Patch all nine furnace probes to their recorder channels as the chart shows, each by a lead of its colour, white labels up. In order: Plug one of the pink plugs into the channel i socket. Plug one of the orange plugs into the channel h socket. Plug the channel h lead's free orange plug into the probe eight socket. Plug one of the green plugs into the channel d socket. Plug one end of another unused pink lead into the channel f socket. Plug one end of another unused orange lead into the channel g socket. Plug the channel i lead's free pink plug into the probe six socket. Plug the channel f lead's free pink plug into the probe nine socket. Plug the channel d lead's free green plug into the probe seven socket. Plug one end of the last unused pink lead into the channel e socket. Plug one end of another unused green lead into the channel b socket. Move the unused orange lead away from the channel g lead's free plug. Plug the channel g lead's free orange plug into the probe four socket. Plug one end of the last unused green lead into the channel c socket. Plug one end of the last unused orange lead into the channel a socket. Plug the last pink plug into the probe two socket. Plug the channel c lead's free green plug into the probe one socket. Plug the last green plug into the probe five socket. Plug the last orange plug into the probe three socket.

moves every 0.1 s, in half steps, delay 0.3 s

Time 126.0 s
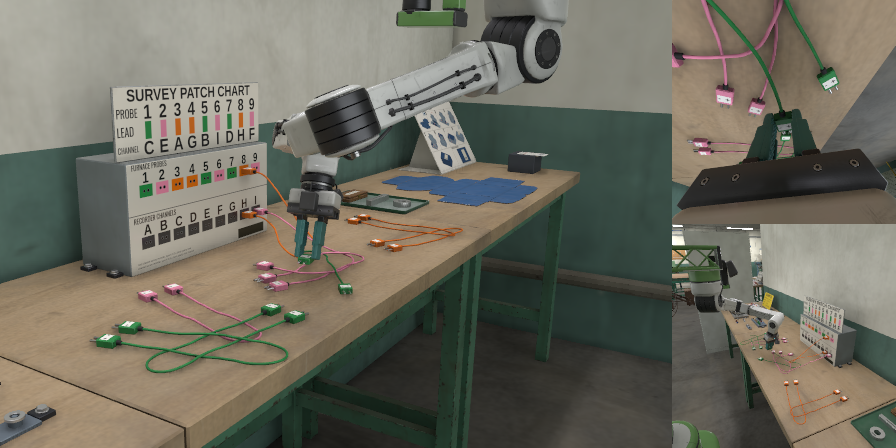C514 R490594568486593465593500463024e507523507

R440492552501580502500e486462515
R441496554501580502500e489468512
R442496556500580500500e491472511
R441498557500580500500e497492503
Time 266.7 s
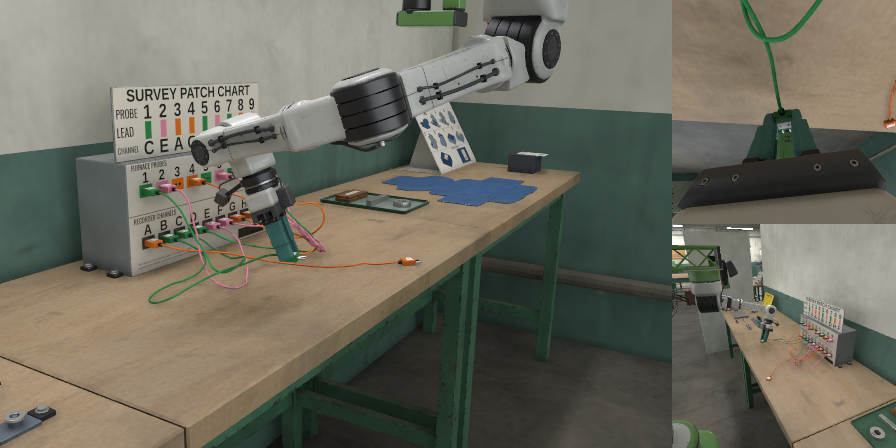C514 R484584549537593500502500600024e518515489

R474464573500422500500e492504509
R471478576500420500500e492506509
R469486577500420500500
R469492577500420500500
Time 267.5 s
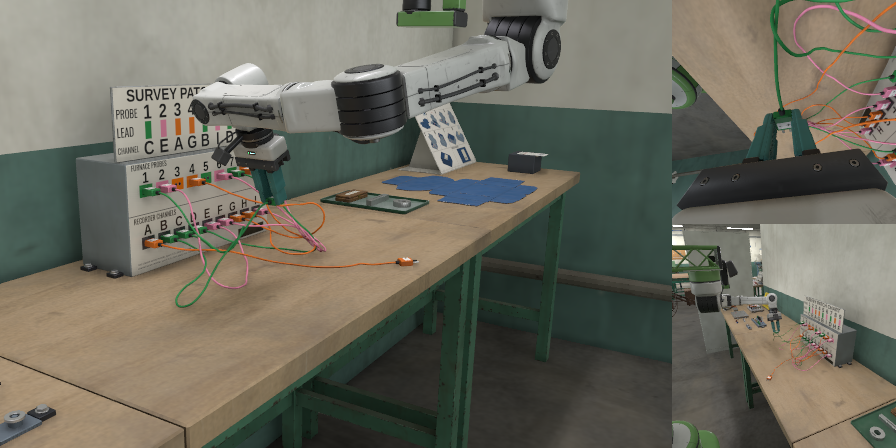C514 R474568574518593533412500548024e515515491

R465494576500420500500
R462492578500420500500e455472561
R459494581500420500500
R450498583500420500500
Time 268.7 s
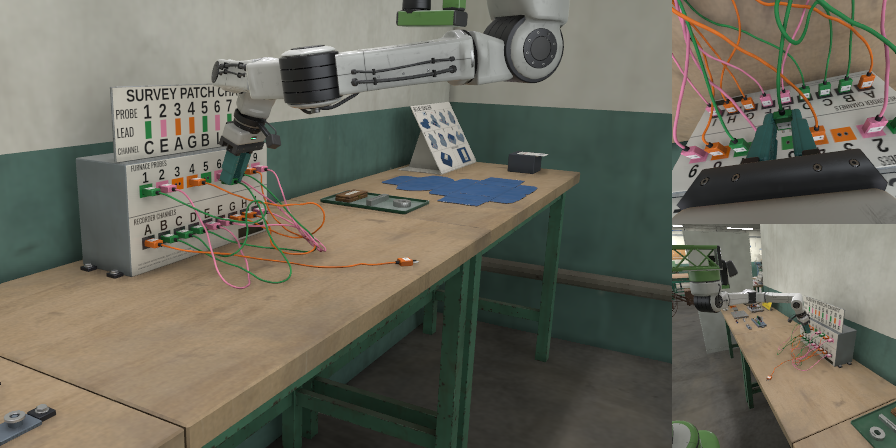C514 R444568620468593519449500414024e493507532

R495500504
R498500501
hold
R500498500
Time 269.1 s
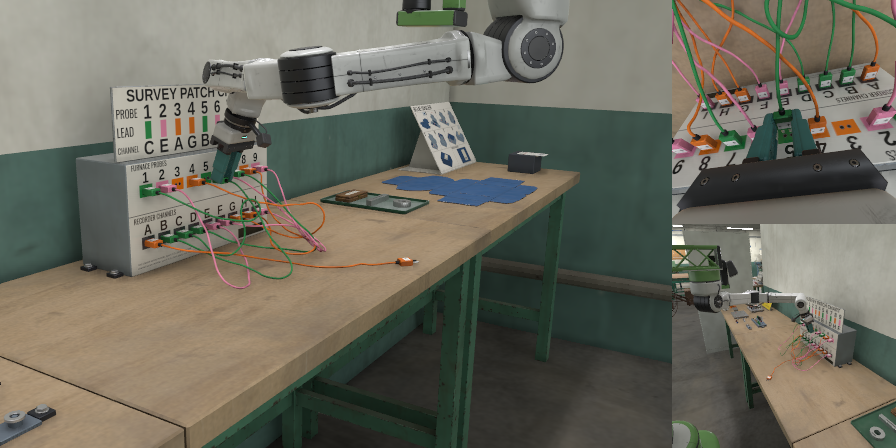C514 R440568623468593519449500414024e493508537

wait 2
R494498502
R488498508500498500500
R485500510
R482500510
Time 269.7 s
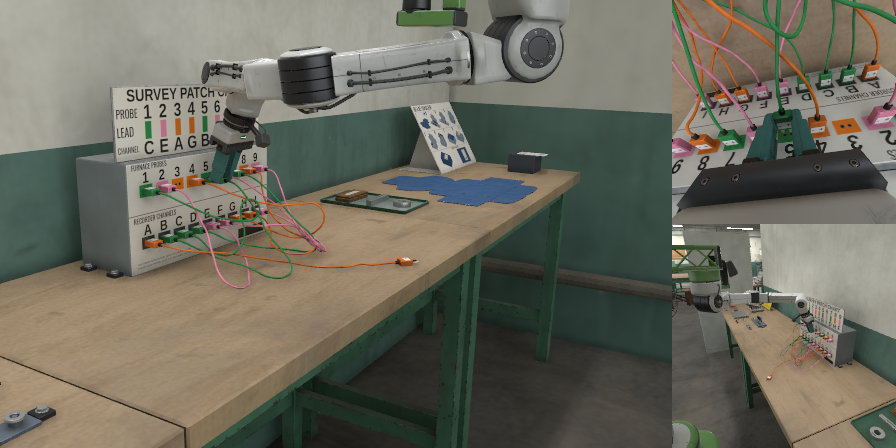C514 R439568623468593519449500414024e493508537

R478498511
R476498515
R479498513
R476500513
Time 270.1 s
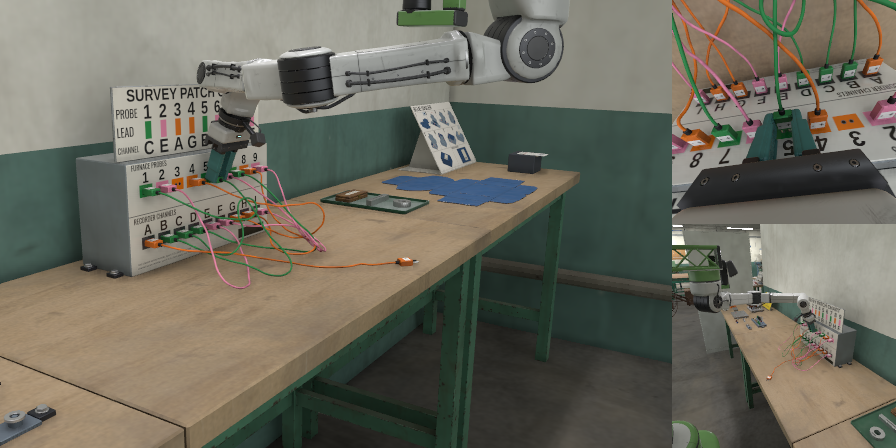C514 R436568625468593519450500413024e492508540

hold
R484500509
R493500504
R502500499e501494483
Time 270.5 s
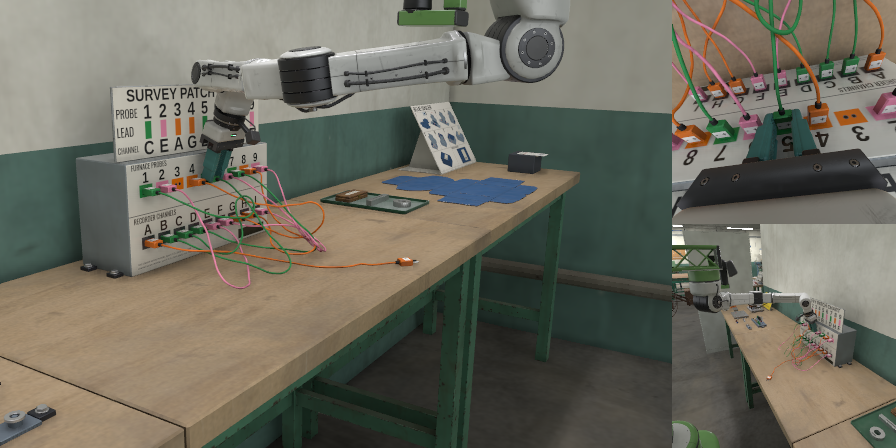C514 R434568626470594518450500414024e492508544

R503500497
R503498497
hold
hold
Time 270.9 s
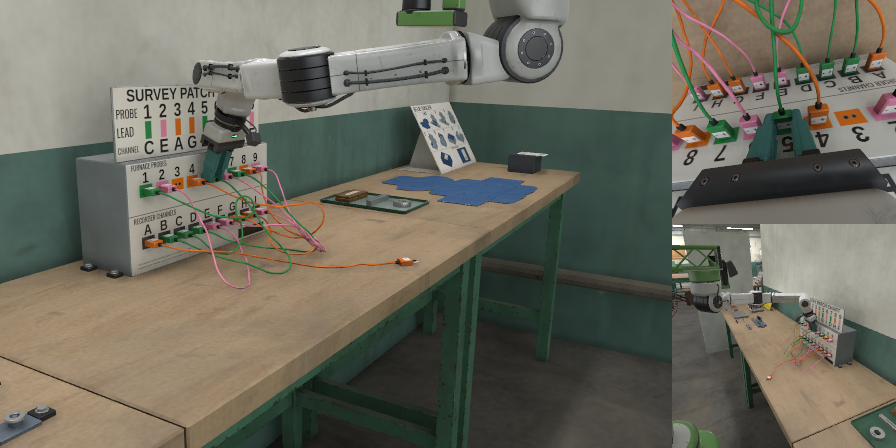C514 R434568626468593519450500413024e492508543

R503498497500500500510
hold
R503498497
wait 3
R512492492
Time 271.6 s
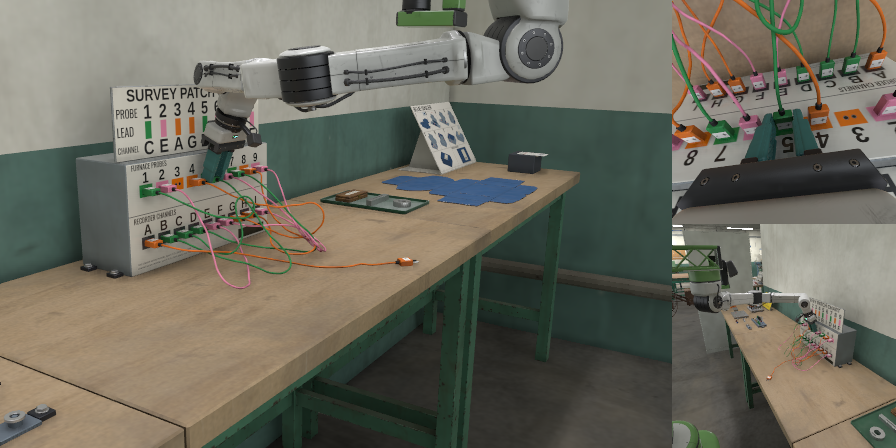C514 R435568626467593519450500413034e492507542

R532476482
R560468472501510502500
R587470469503530503500e514490419
R604486470503552503500e522502412
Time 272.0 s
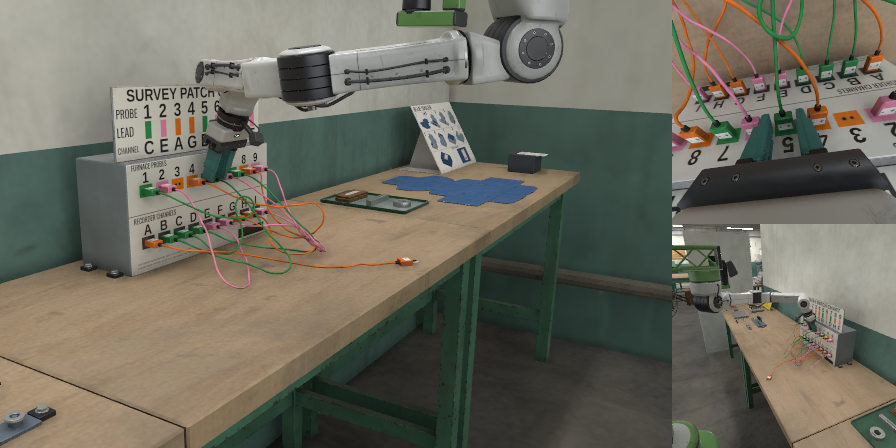C514 R436567625467593519450500413034e492507541

R609504479503566503500e527518418
R606520488505574503508e531536428
R601528491507576502500e530540443
R595530494507576502500
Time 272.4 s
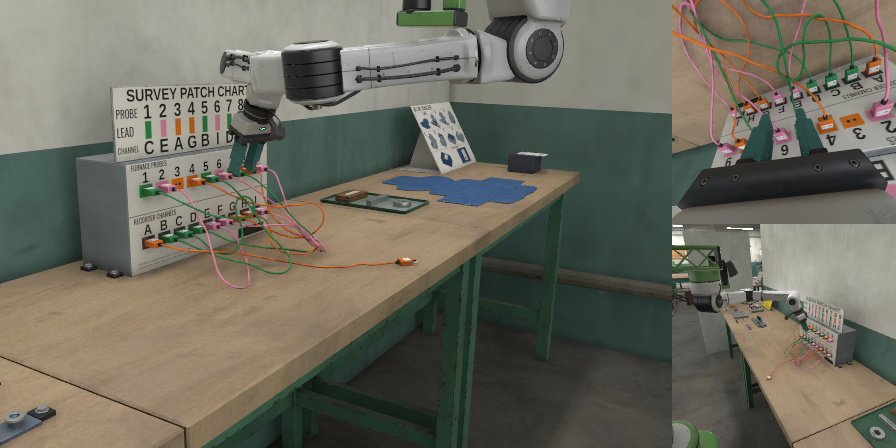C514 R458562619473591531425500434034e496507521

R591530495506576500500
R588530495507576499500
R588528495507574499500
R588528492507574499500e518536490
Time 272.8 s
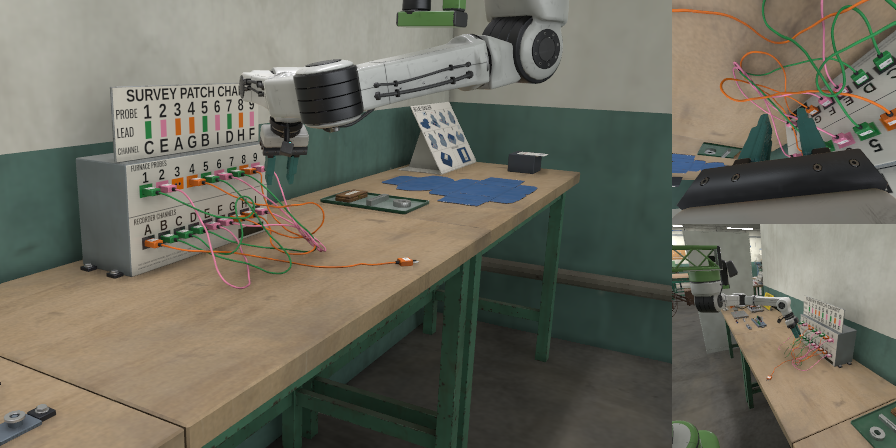C514 R478568617492589545401500484042e502516511

R589528489507576499500e513530497
R589528489507576496500e508530506
R590530488506574495500e503530516
R593532485505574496500e500526521
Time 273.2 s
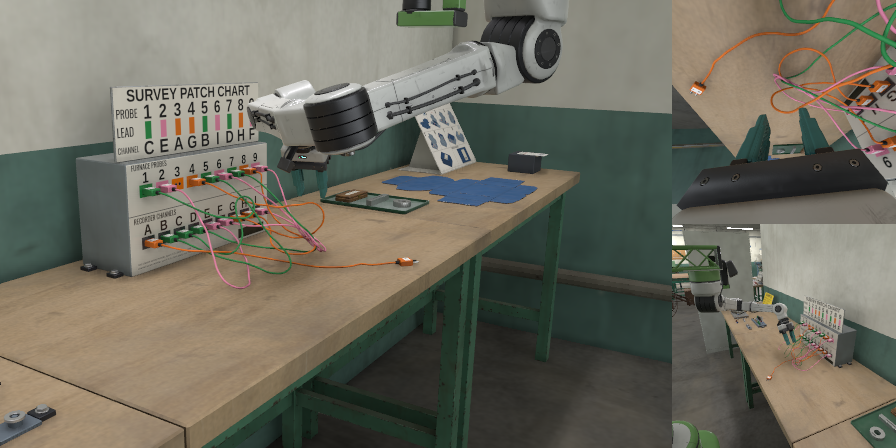C514 R494574616515587547405500531042e506522508

R598532481505576496500e497524527
R599534480503572495500e495522531
R598538478503566495500e495520531
R579538481502550496500
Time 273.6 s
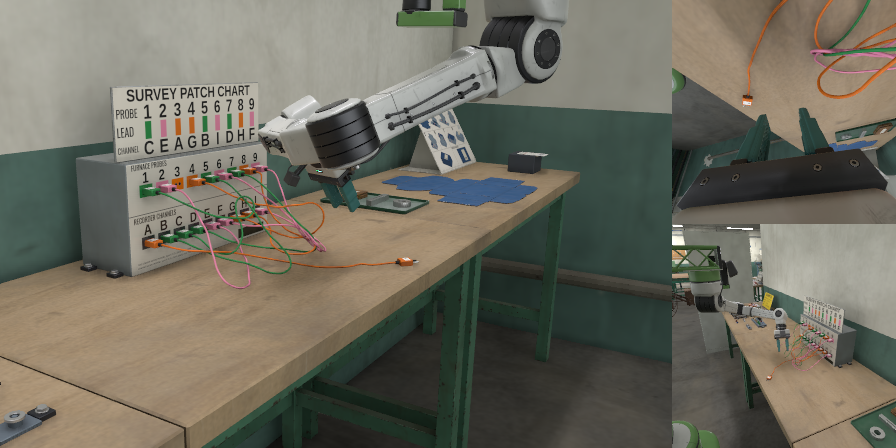C514 R514580613541584535435500576042e507528511

R549536486500528497500
R523528493500512497500
R509516498
R503506500
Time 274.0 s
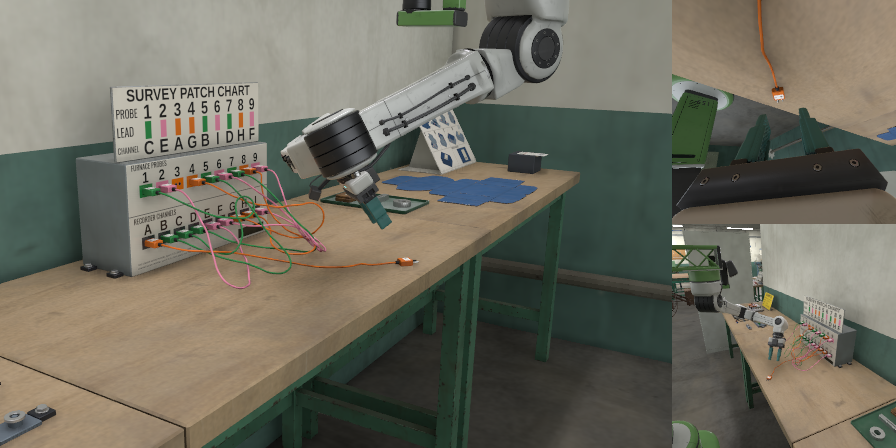C514 R533589608555582515473500596042e506534517

hold
R500500500
hold
hold
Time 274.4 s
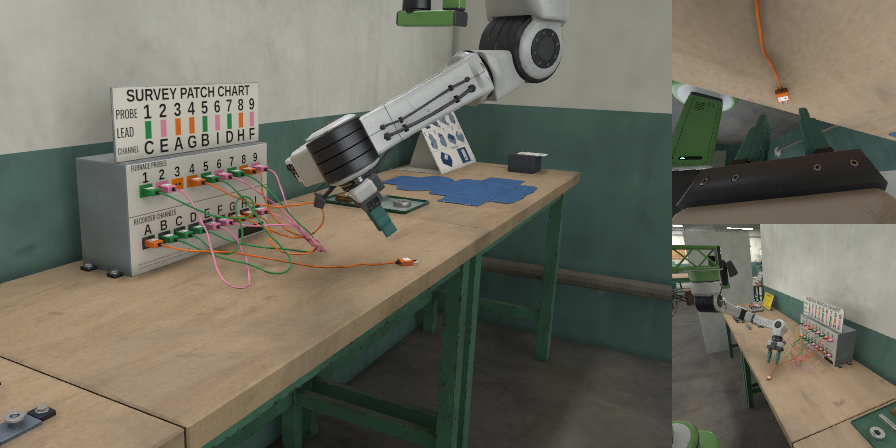C514 R534592608556582514475500597042e507535518

R515514502
R531532508
R540546510
R540552510500498503500
R534552505e512524508
R522546504500498500468e511520506
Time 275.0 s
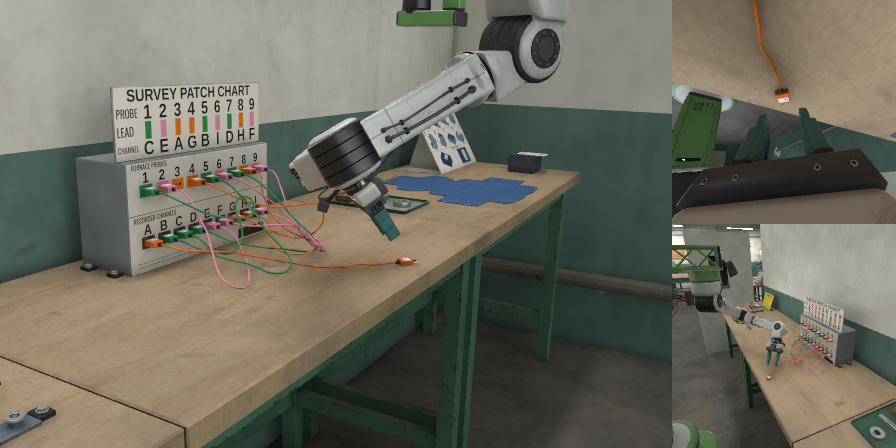C514 R537595609556582514475500597042e508538518

R510536502e510516505
R503526500
R500514500
hold
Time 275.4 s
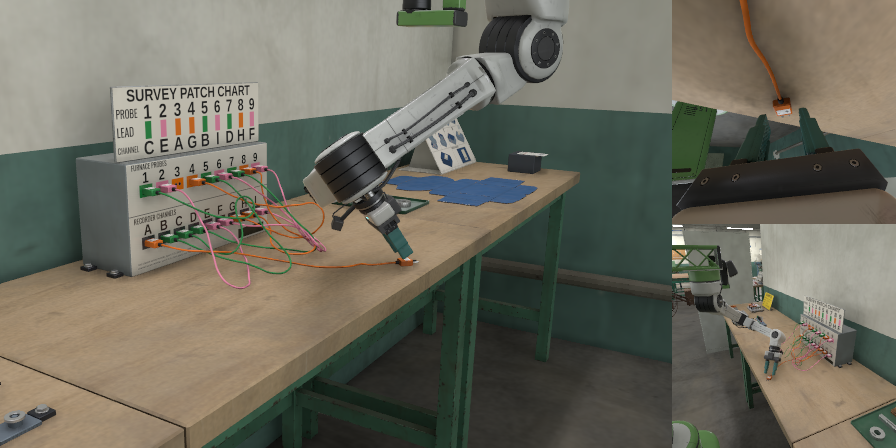C514 R544607610555582515474500596042e511544520

hold
R500502500500500500490
R500502500500500500490
R500502500500500500490
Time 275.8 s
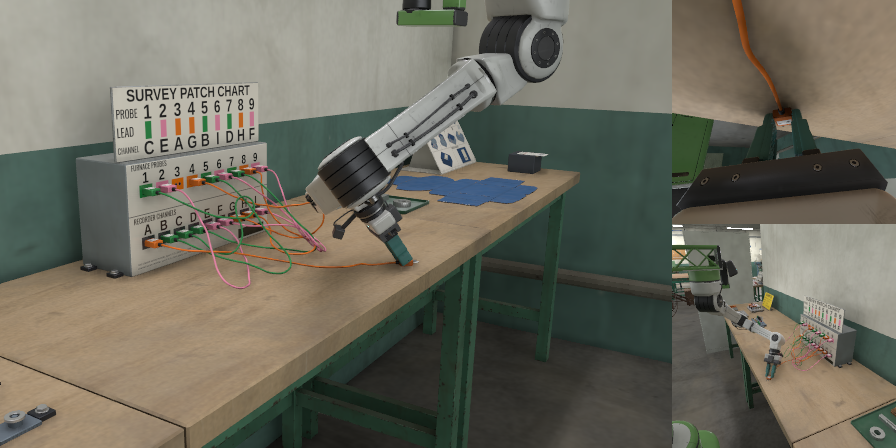C514 R544609610555582515474500596024e512545521

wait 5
R497470503501496502500
R494436505501488502500
R487402509500470500500
R474386510499452498500e495458454
R443386505499438498500
